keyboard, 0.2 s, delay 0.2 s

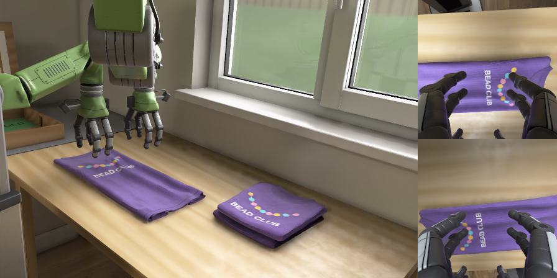R -172 406 1155, 0 100 0, 67 0 -74, 75, tips 18 -46 147, 18 45 147, -18 46 147, -18 -46 146. L -298 409 1066, 0 100 0, -67 0 74, 75, tips 18 45 147, 18 -46 146, -18 -46 147, -18 46 147. Base. Camera 513, 2 32 95, 100 -7 0

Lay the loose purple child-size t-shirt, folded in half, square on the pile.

R> d1 L> d1 B 0 -24 1.6
